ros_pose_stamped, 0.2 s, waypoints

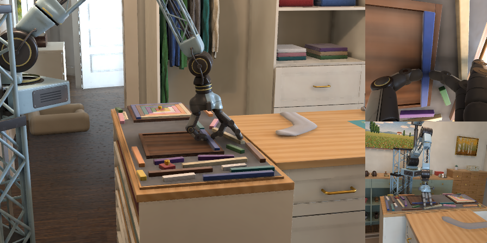R 542 -433 27, 9 -8 -99, 75 -65 12, 13, tips 0 -20 158, 30 113 166, 0 16 160, -30 106 170. Base. Camera -917 -1480 575, 75 60 -26, 63 -78 0
pose: {position: {x: 0.5417, y: -0.4326, z: 0.0275}, orientation: {x: 0.907, y: 0.416, z: 0.025, w: 0.056}}
gripper: {position: 0.0128}
thumb: {thumb_x: 0.0000, thumb_y: -0.0200, thumb_z: 0.1576}
index: {index_x: 0.0303, index_y: 0.1134, index_z: 0.1665}
middle: {middle_x: 0.0000, middle_y: 0.0161, middle_z: 0.1599}
ring: {ring_x: -0.0303, ring_y: 0.1058, ring_z: 0.1704}
base: {forward: 0.0000, left: 0.0000, turn_left: 0.000}

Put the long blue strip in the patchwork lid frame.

pose: {position: {x: 0.5410, y: -0.4333, z: 0.0284}, orientation: {x: 0.909, y: 0.412, z: 0.025, w: 0.056}}
gripper: {position: 0.0113}
thumb: {thumb_x: 0.0000, thumb_y: -0.0210, thumb_z: 0.1576}
index: {index_x: 0.0303, index_y: 0.1136, index_z: 0.1664}
middle: {middle_x: 0.0000, middle_y: 0.0151, middle_z: 0.1599}
ring: {ring_x: -0.0303, ring_y: 0.1054, ring_z: 0.1706}
base: {forward: 0.0001, left: 0.0000, turn_left: 0.000}
